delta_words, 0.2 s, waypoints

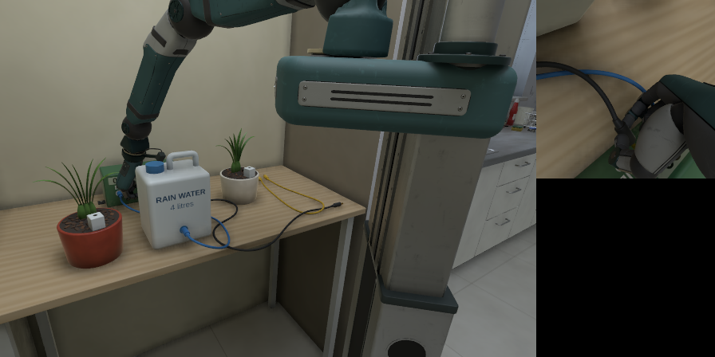R -386 416 926, 18 78 59, -67 54 -51, 3, tips 16 31 107, 19 54 109, 7 45 63. Base. Camera 466, 1 35 94, 100 -4 0

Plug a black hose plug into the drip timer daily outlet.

R right 11 down 14 away 15 cw 1 close 3t501512491i505479483m500500500 B500500500
